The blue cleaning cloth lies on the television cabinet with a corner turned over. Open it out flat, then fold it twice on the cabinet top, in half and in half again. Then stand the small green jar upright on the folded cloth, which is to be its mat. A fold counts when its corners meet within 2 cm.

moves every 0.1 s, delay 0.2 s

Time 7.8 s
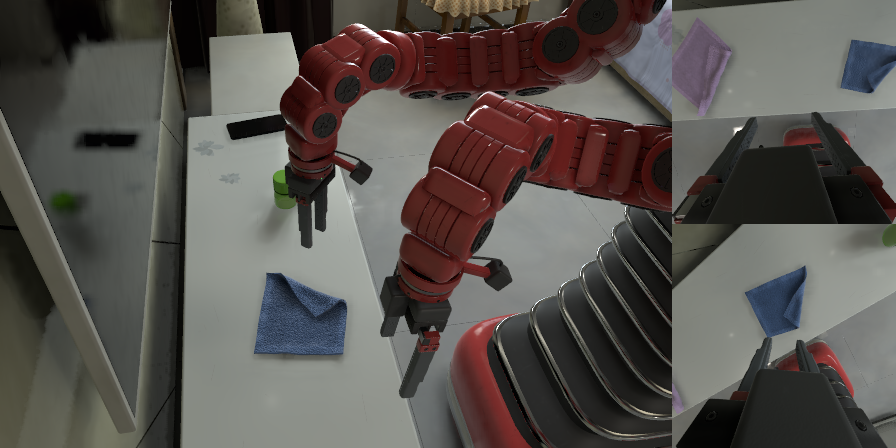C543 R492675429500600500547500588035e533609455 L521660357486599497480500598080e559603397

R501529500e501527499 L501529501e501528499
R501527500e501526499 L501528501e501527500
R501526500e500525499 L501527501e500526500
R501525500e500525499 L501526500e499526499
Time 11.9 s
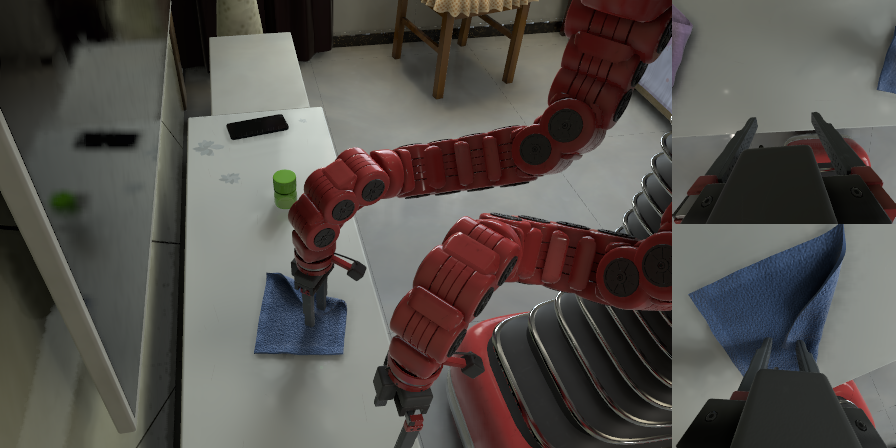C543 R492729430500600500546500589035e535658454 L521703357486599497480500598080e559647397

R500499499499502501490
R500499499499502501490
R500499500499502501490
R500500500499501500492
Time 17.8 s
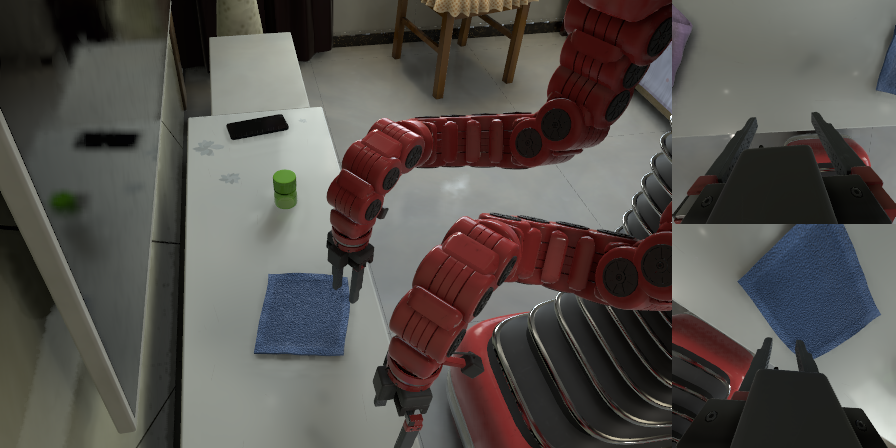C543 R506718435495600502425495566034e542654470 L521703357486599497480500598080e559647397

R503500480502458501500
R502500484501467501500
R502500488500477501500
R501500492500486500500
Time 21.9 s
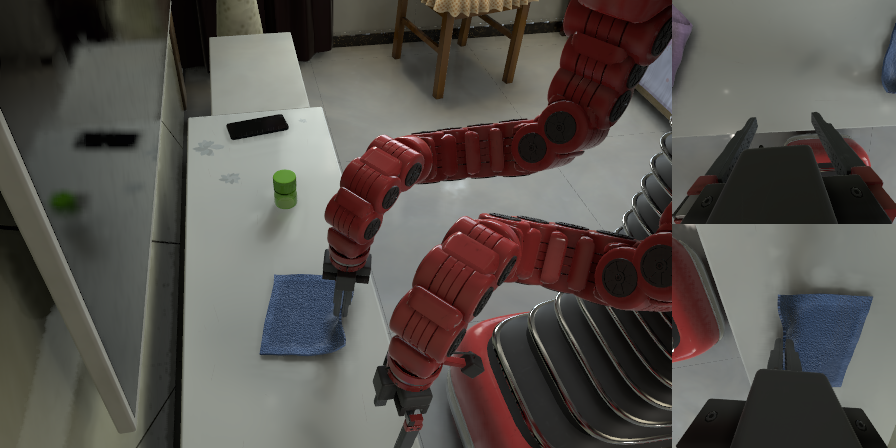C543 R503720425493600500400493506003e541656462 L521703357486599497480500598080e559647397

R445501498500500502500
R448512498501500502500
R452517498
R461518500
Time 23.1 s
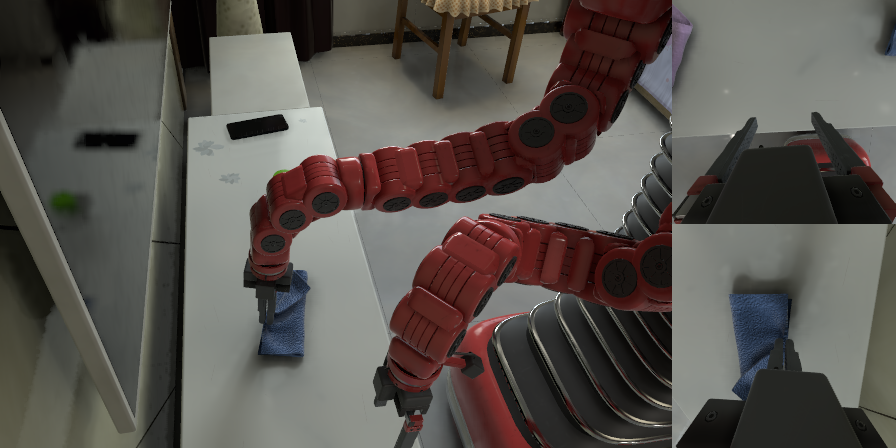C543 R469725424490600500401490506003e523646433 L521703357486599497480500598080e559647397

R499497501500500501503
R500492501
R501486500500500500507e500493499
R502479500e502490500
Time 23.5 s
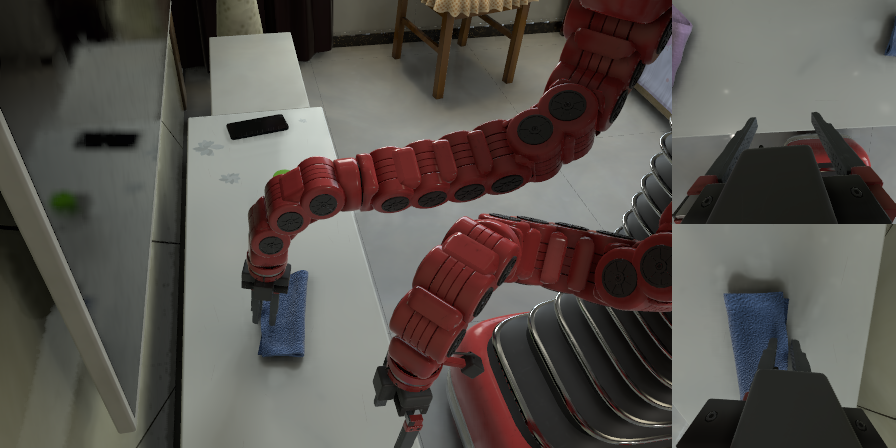C543 R468725424489599500401489506020e523645432 L521703357486599497480500598080e559647397

R503474499500500500503e502489500
R503475500e502491502
R503480501e503492502
R503487500e501495501
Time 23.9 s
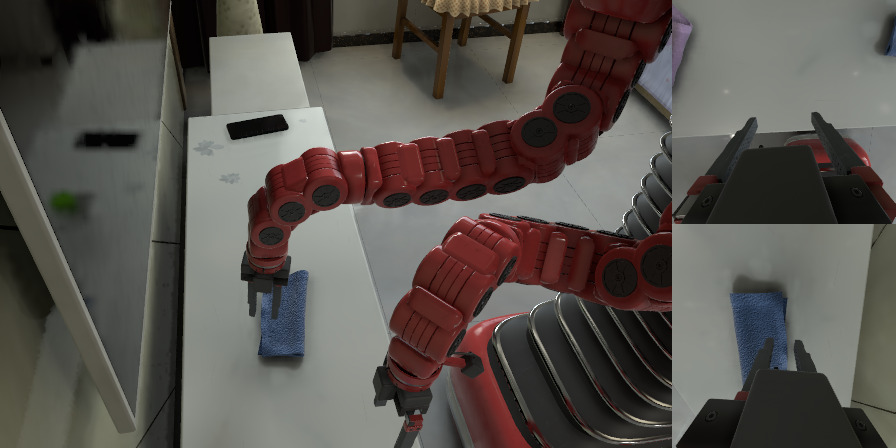C543 R468719424489599501401489506030e524643432 L521703357486599497480500598080e559647397

hold
hold
R500498500
hold
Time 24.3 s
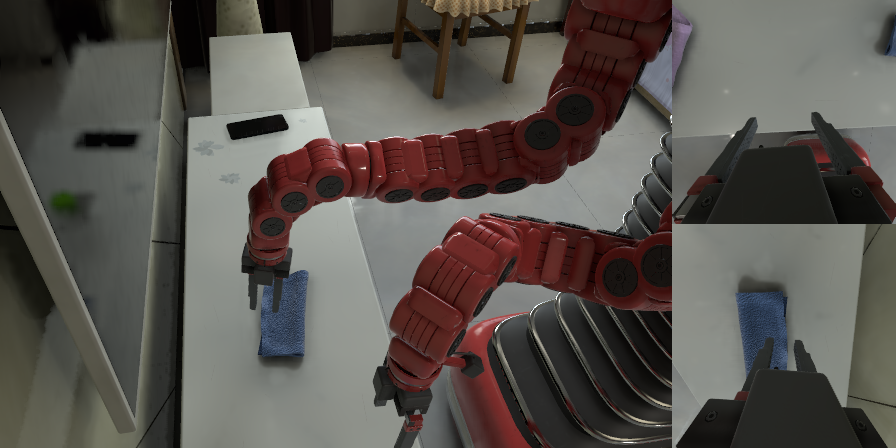C543 R469715424489599501401489506030e524642433 L521703357486599497480500598080e559647397

hold
R501499504499505499503
R502500509498511498504
R503500516496520497500
R505502521495528495500
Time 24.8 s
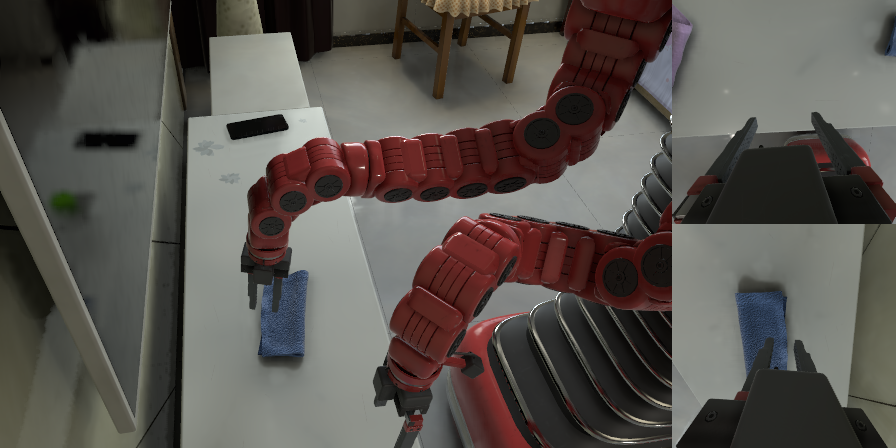C543 R468715424490599500401490508030e524641433 L521703357486599497480500598080e559647397

R507503525493535493500
R507502528492540493500
R508503529492542492500
R507502528492543492500
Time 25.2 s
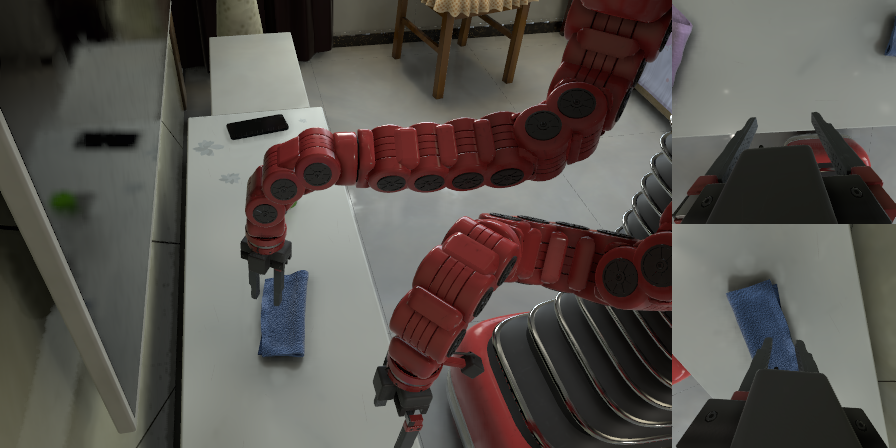C543 R469716431495600497407496538034e522637435 L521703357486599497480500598080e559647397

R507502528492544492500
R507502529492544492500
R505502529492544492500
R506502529491543492500
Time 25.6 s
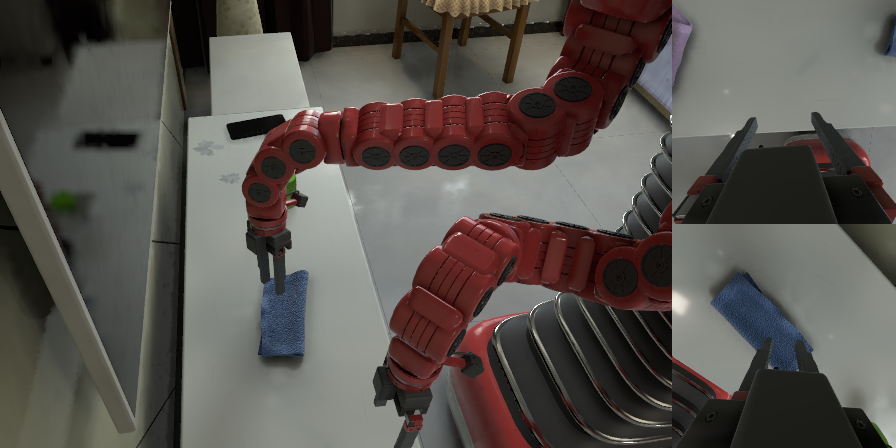C543 R471717440500599489435508575034e518631441 L521703357486599497480500598080e559647397

R505501527492540493500
R505502525493535493500
R502501519495527495500
R501500514496519497500
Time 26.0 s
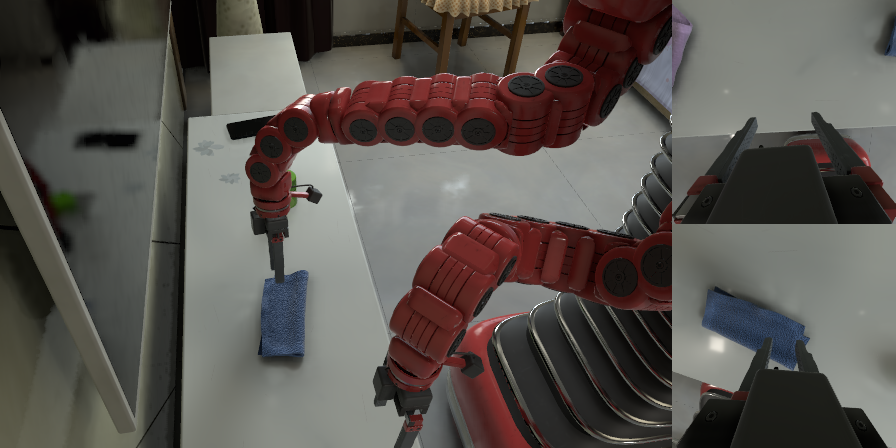C543 R473719448501598480475520595034e514627451 L521703357486599497480500598080e559647397

R502500508498511498500
R502499504
hold
hold
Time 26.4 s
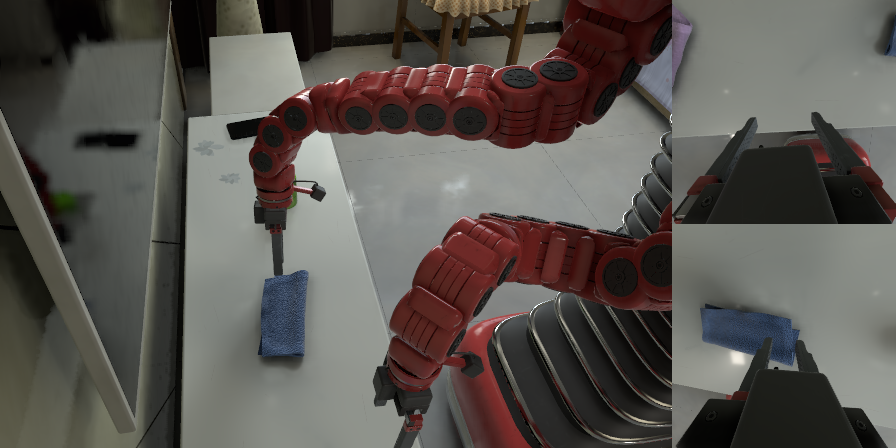C543 R473719453500597476496524597034e513626457 L521703357486599497480500598080e559647397

hold
R495504500504500500500
R489509499507499500500
R483515498512498501500
R480519497513498501500
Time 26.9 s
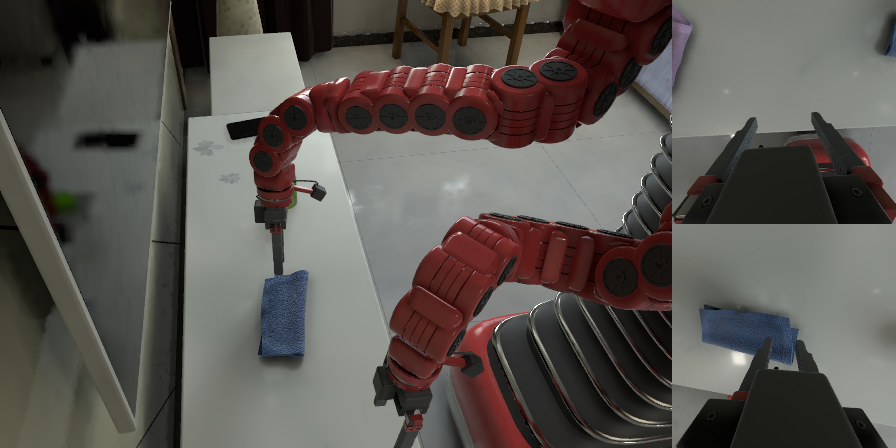C543 R473719453501597477497523597034e513626457 L521703357486599497480500598080e559647397

R484520497512498501500
R489519497508499501500
R496517497
R498514499502500501492
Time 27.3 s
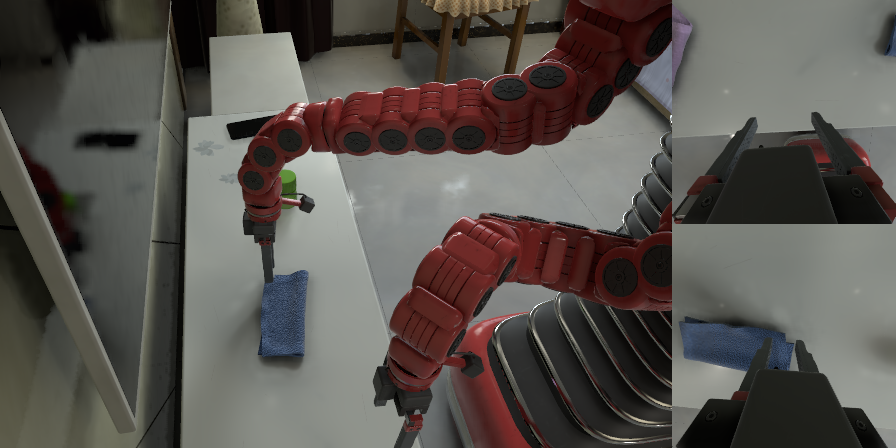C543 R467725453501599489495511599034e511635454 L521703357486599497480500598080e559647397

hold
R500505500500501501483
hold
R501503502500502500491
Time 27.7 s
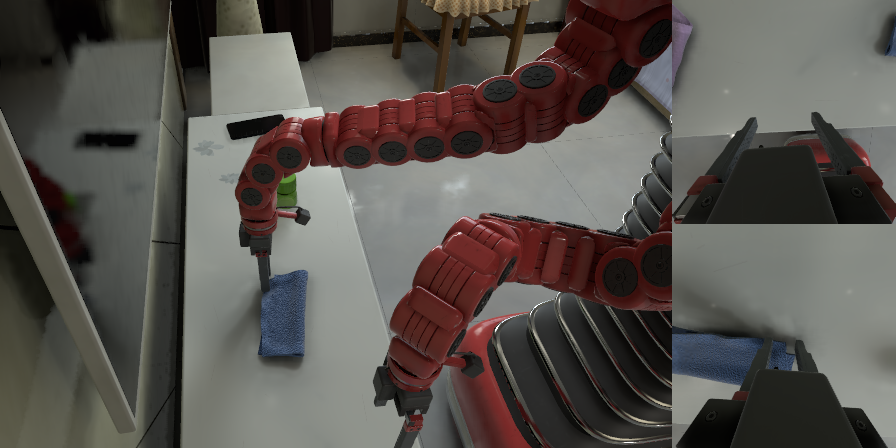C543 R466729452500600493495507600027e511640453 L521703357486599497480500598080e559647397

R501502502
R502502503501502500500
R502502503501501500500
R502502502501500500500
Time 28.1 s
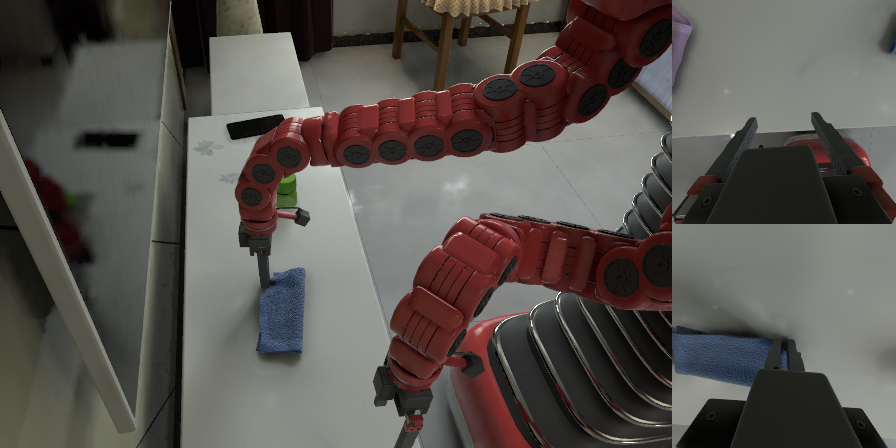C543 R465729451500600492496508600008e510640454 L521703357486599497480500598080e559647397

R502502502501499500500
R502502502501498500500
hold
R502501503500498500500
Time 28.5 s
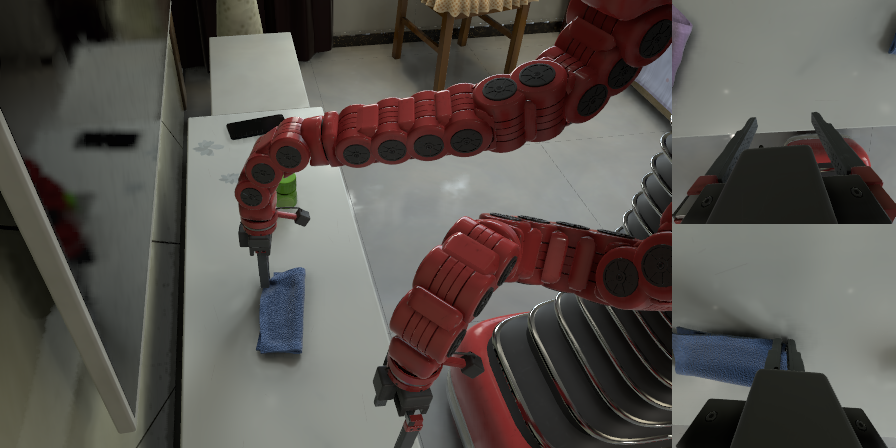C543 R465729451500600492496508600008e510639454 L521703357486599497480500598080e559647397

R503494503
R505485503
R506478501501500500495
R506474499
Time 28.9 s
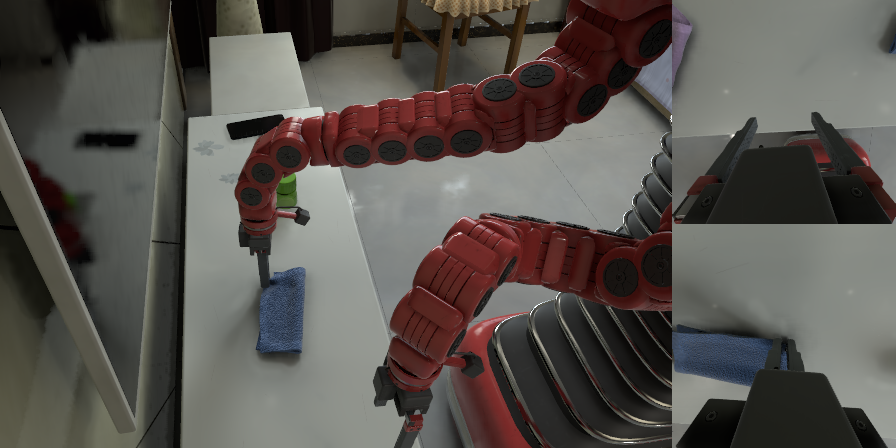C543 R466729452500600492495508600008e510640454 L521703357486599497480500598080e559647397

R505480499
R503488500
hold
L500499500
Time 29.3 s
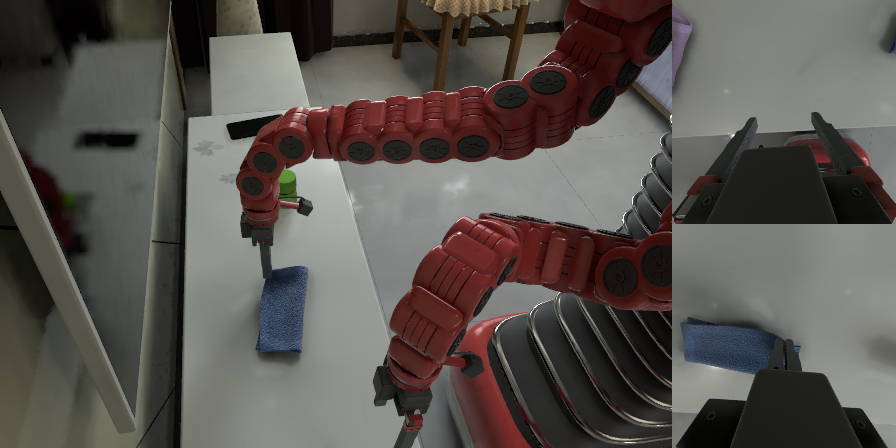C543 R467723452500600493495507600003e513635451 L521703357486599497480500598080e559647397

hold
hold
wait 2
R506502503
R510506506
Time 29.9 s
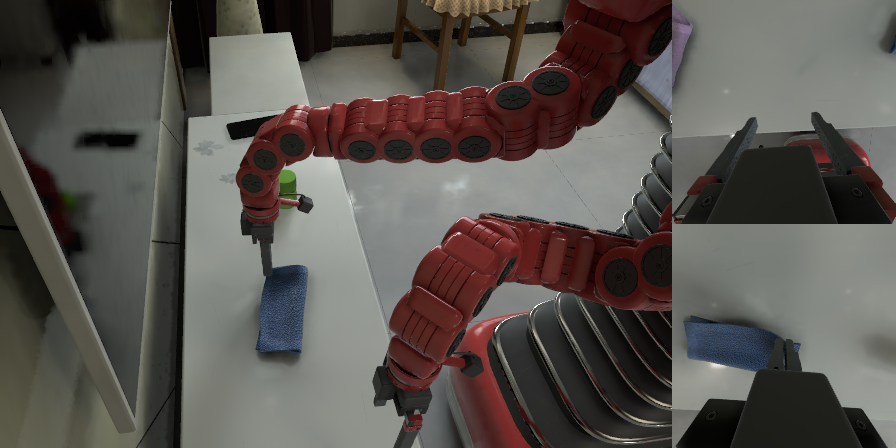C543 R467722452501600493495507600003e513635451 L521703357486599497480500598080e559647397

R511510509
R508512509 L501499500
R504509507
hold
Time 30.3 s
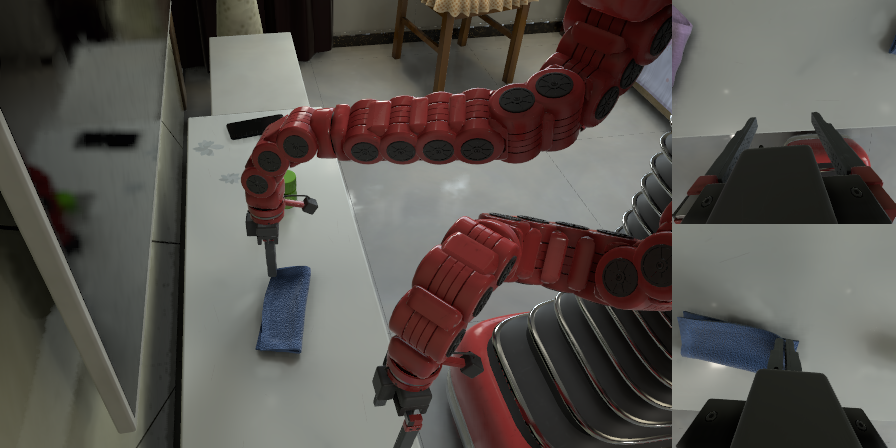C543 R470724454501600493495507600003e514635451 L521703357486599497480500598080e559647397

hold
R502500501
hold
hold
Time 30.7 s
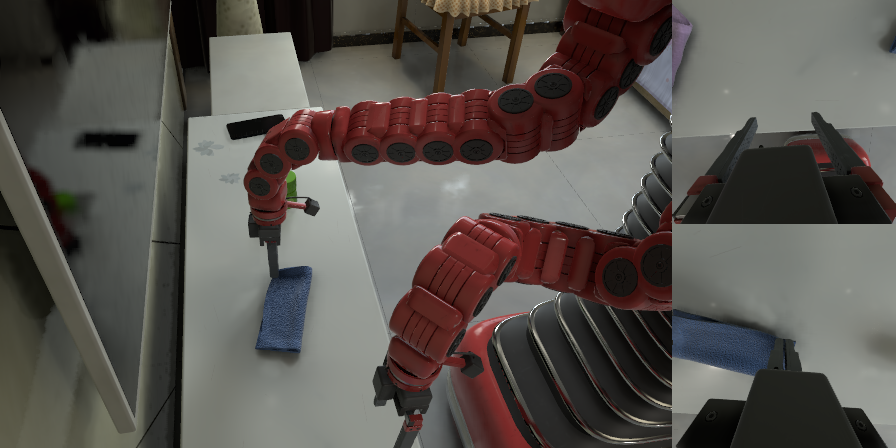C543 R470726455501600493495507600003e515637452 L521703357486599497480500598080e559647397

R501498499500499500512
R500498499500499500523
hold
hold
R501498500
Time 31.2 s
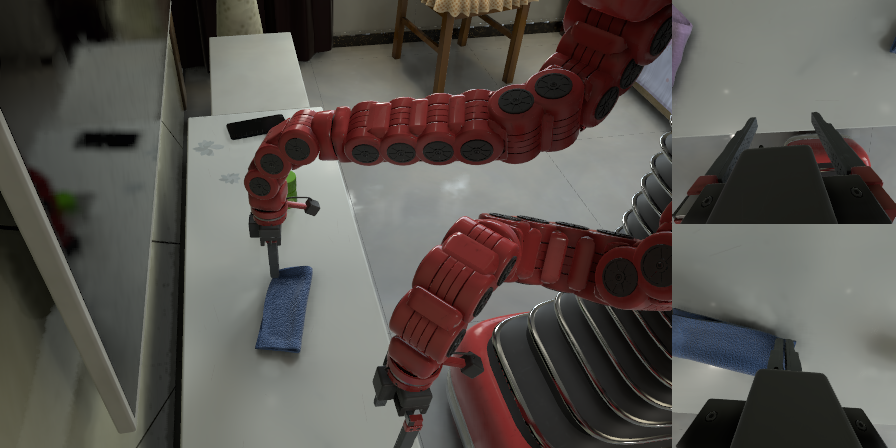C543 R470726455501600493494507600009e515637452 L521703357486599497480500598080e559647397

R501497500500501501507
R502490500499501501500
R505483501498502500500
R511480505493505500500
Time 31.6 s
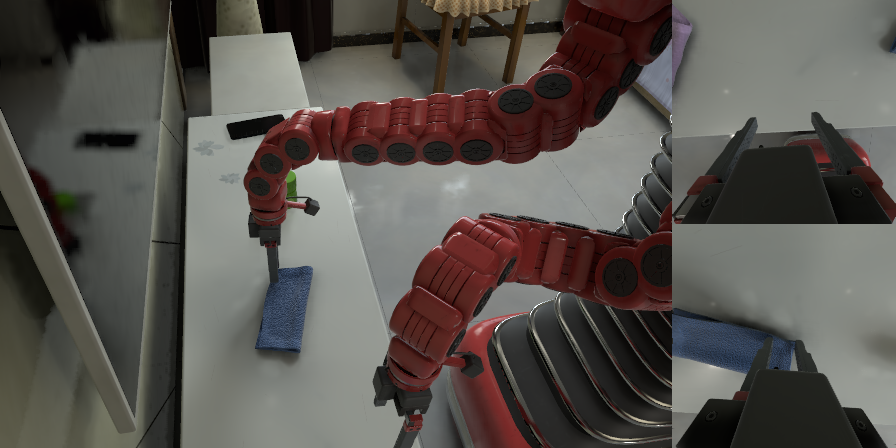C543 R470726455501600493494507600033e515637452 L521703357487599497480500598080e559647397

R518482508489508500500
R522487509486510500500e506471522
R521491507487510500503e502471525 Le499501499
R515494503490507500500e501477520
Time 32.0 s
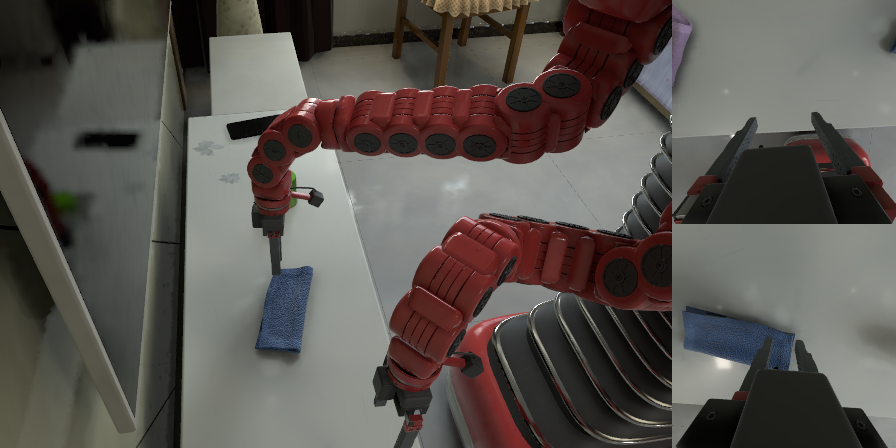C543 R472721456500599488498512599033e516631453 L521703357486599497480500598080e559647397

hold
hold
hold
hold
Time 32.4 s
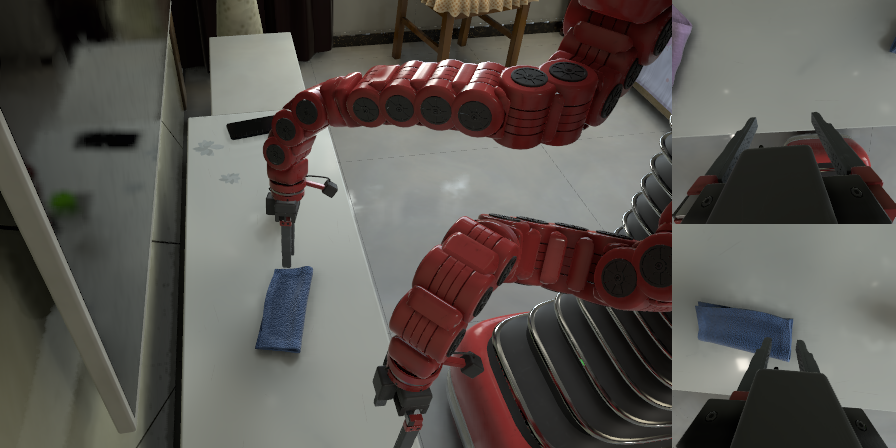C543 R477719458498597476507524597036e517624460 L521704357487599497480500598080e559648397

R501499500
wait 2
R501507499e495501503
R501515499e491504506
R502520499e491507506
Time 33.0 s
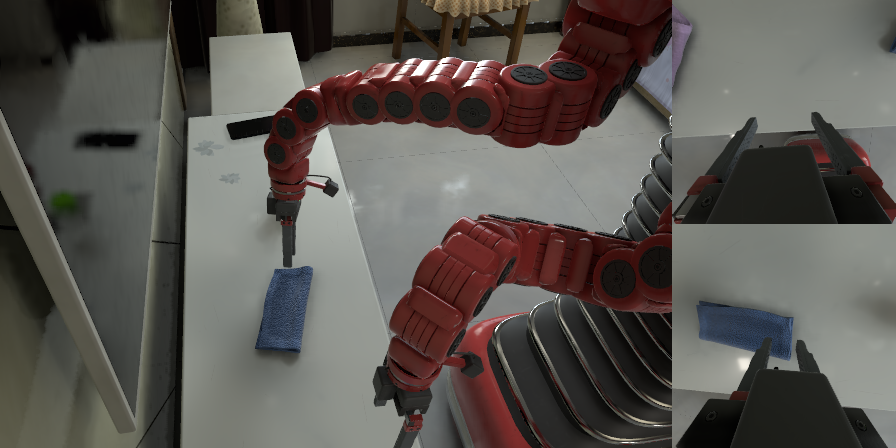C543 R478719458498597475507525597036e517624460 L521703357487599497480500598080e558648397

R501520500e492511506
R501519501
R501517500500501500490
R501511499
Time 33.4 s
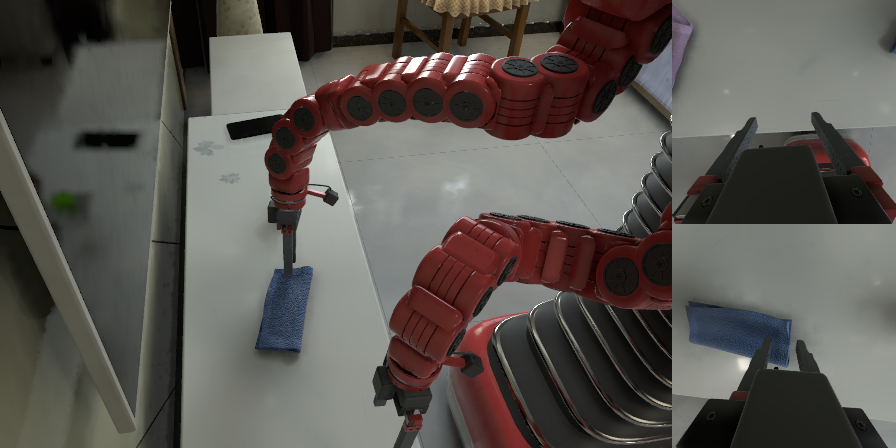C543 R478725458498597476507524597036e515625462 L521703357486599497480500598080e559647397

R501506499500501500481
R501504499500501500500
R500503500500502500491
hold
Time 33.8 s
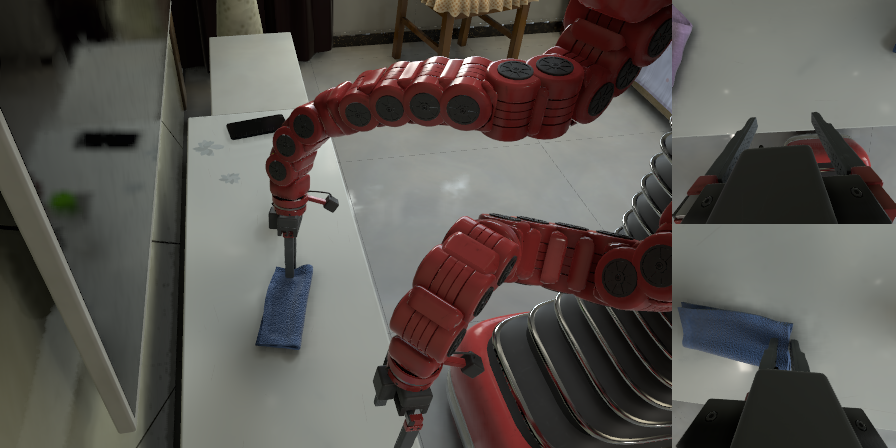C543 R478729458498597476508524597018e514628463 L521703357486599497480500598080e559647397

R500503500500502500495
R501503500500501500495
R501503499
R501503499500499500500
